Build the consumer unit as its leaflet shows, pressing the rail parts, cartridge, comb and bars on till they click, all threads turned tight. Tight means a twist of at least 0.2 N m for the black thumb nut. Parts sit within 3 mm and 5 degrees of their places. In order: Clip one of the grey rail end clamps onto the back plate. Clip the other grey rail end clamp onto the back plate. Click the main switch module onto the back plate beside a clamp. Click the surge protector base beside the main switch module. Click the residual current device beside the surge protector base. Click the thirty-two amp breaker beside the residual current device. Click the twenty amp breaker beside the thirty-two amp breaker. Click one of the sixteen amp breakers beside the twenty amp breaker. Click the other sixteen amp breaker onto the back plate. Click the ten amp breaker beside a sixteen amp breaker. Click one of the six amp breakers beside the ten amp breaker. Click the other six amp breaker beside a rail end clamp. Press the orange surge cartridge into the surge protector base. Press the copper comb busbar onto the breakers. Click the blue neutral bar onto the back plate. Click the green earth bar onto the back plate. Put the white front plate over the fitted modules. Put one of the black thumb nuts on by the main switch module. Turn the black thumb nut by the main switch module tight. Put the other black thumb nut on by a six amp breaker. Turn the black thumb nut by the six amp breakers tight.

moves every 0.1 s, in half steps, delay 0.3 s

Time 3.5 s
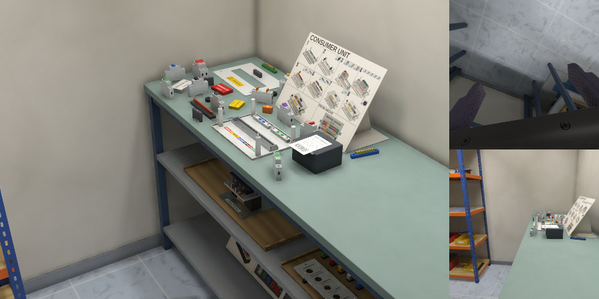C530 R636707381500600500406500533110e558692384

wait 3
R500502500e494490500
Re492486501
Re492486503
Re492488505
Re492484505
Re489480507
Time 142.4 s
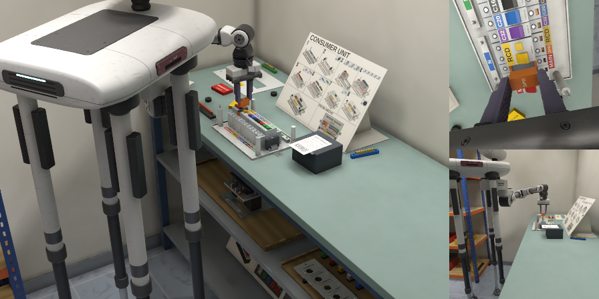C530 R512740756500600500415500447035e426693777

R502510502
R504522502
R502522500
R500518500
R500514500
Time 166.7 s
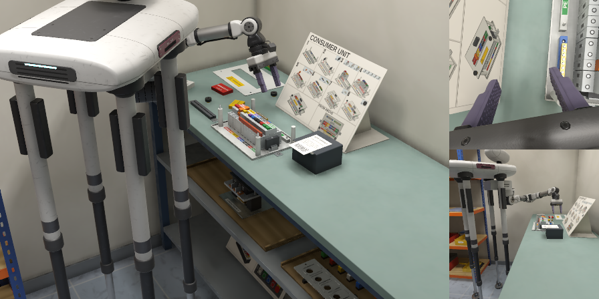C530 R538739782531591471436497423072e433706807

R496498622506448500500
R488506621506446496500
R484512621504446494500
R482516623505448492500e486510501
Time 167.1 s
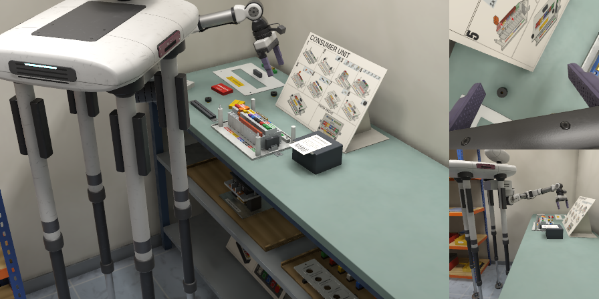C530 R542732807535593487469498405110e434697807

R484518623505452492500
R484520621503454490500
R486520623503454488500
R488524623503458488500
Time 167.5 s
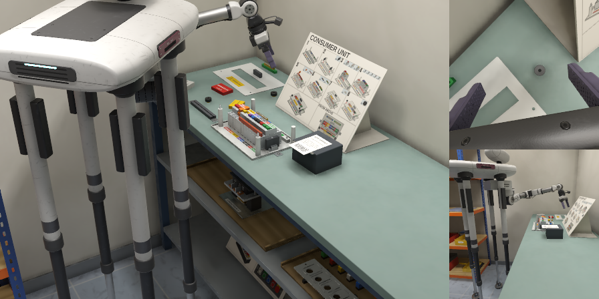C530 R539734832539592504508501400110e431696806

R492528624503466488500
R494538622501480492500
R494548614
R498560590
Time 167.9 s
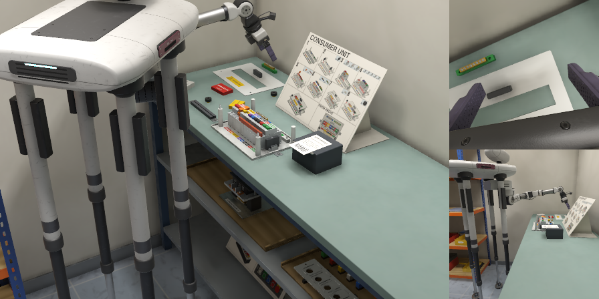C530 R536738858542589519540501408110e432699807

R500568564
R502560536
R501548514
R502532502
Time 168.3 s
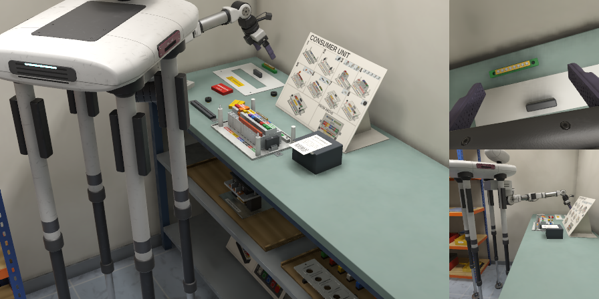C530 R535748882543588522548499412110e445705807

R502520500502500500500
R502508500
R500504500
hold
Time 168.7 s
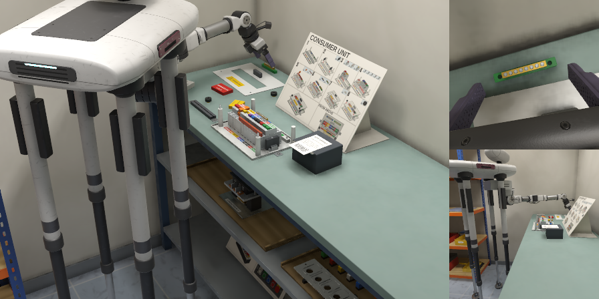C530 R535759886543587522548499412110e450710806

hold
R504512500
R510526503500498500500
R512528505
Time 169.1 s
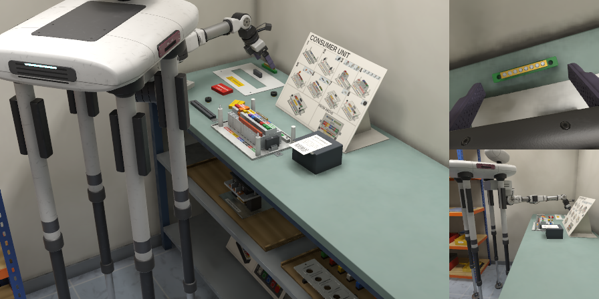C530 R535760887543587523548500412110e449710806

R510522505
R508514505
R506510502500500500480
R502506502
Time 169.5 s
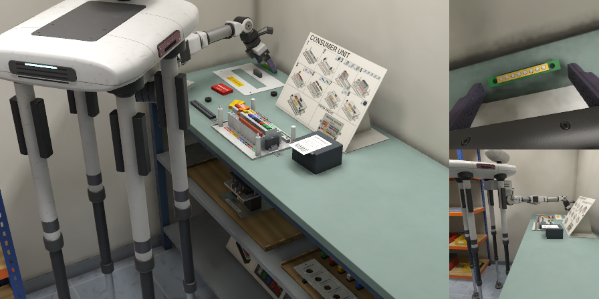C530 R537765887543587523548500413110e452712805

hold
R500500500
hold
hold
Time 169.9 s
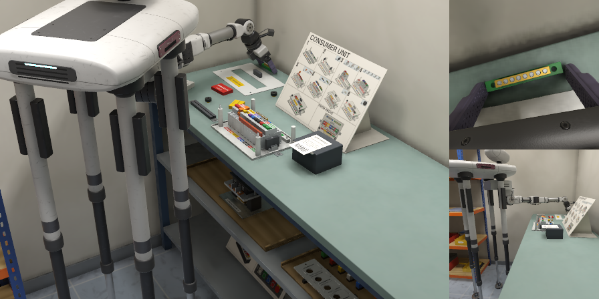C530 R537767888543587523548500412099e455713805

hold
R498494498
R494488496
R488476493
R485468491
R487460483500504500500
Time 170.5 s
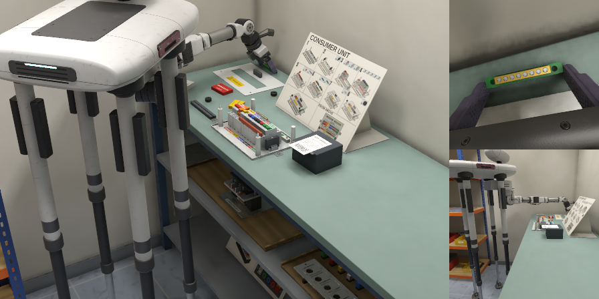C530 R537766887543587523548500413099e454713805

R494460472500506500500
R496464446500510502500
R493472417498514502500
R491480393498520502500
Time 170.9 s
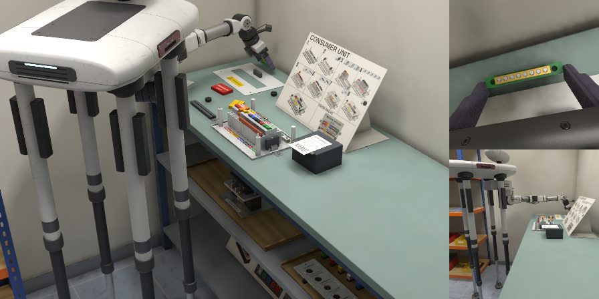C530 R535760885543587523548500412099e448710806

R492488377498524502500
R493494369498526502500
R491496367498526500500e440514494
R491498367498528500500e446512492
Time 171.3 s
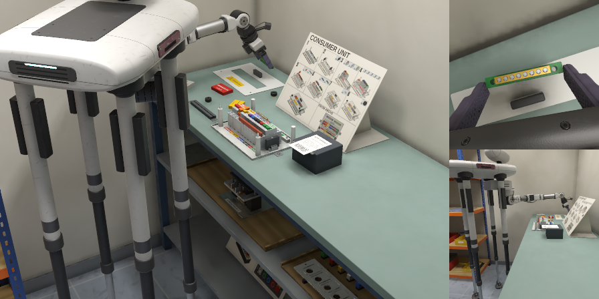C530 R534753870544588519539501408099e434708807

R491498367498528500500e451510491
R491502367498526500500e458508491
R492506371498524498500
R491518387498522500500
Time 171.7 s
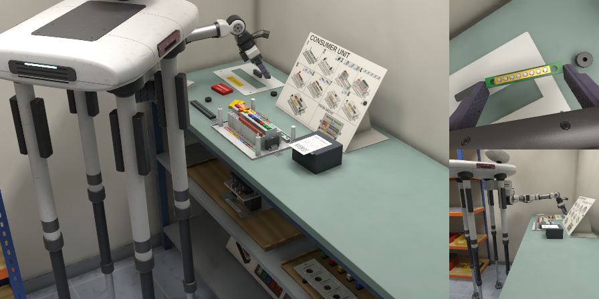C530 R532752842547588511521501402099e420709806

R494524407498518500500
R498532440498512498500
R498536470
R499528490
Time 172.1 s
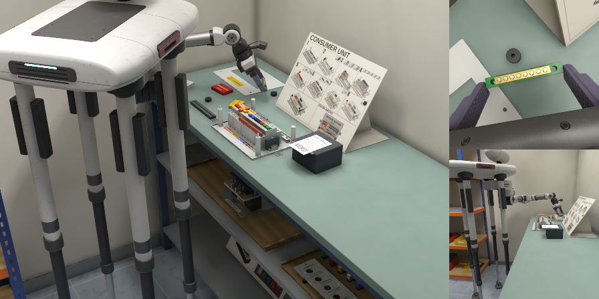C530 R530753816548588502504501400099e412711804

R500518496
R500508500500502500500
hold
hold
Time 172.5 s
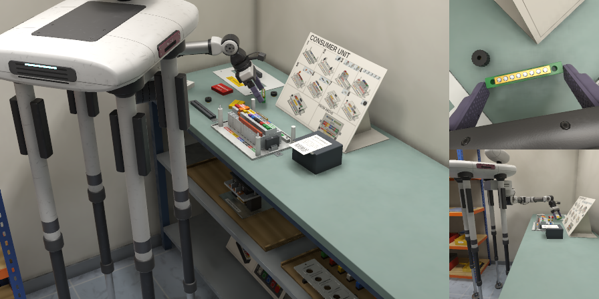C530 R529760807549587499499500400099e411714803

hold
R500508500
R500516500
R500518500
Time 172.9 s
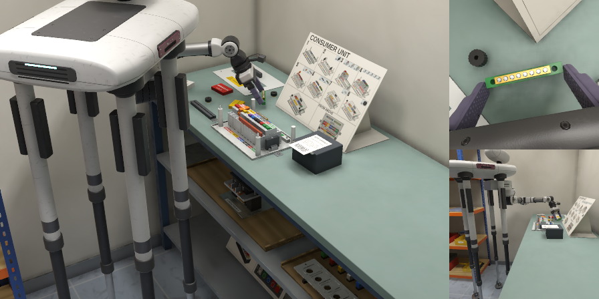C530 R529761807549587499498500400099e411715803

R500514500
R500512500
R500510500
hold
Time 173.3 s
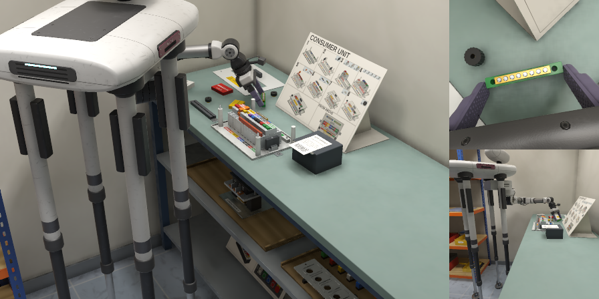C530 R529764807549587499498500400099e411716803

hold
R500502500500500500511
R500500500
hold
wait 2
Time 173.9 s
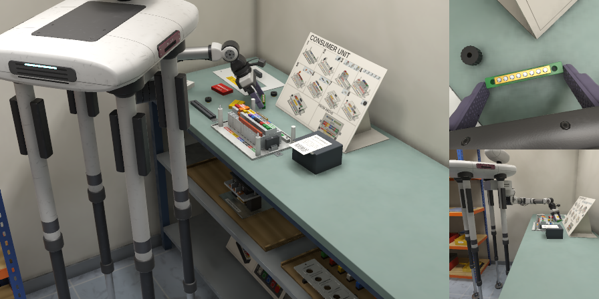C530 R529765807549587499498500400099e410718803

hold
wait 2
R500478500500500500460
R500456500502502502460
R500458500511520509460
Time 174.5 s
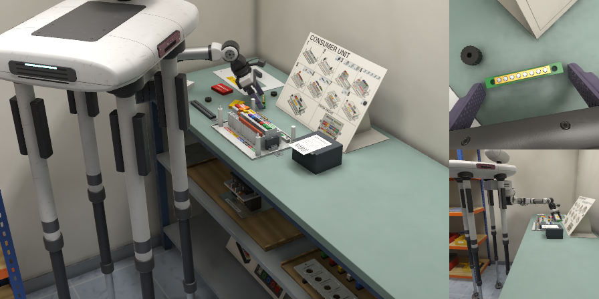C530 R529765807549587499498500400110e410717803

R500476500521540515460
R500484500527558520460
R500484500529566522467
R502484498528572524500
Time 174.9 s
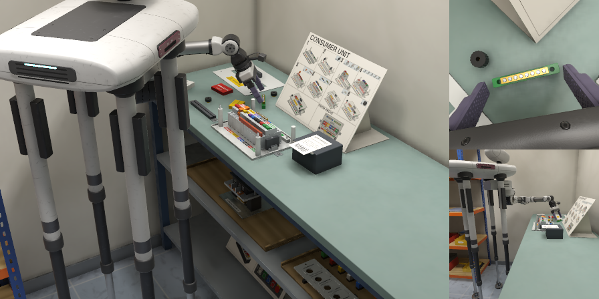C530 R529759807547588499492503400091e412713804

R502486500526572524500
R502488500520574525500
R504488500516574525500
R506486498514576525500
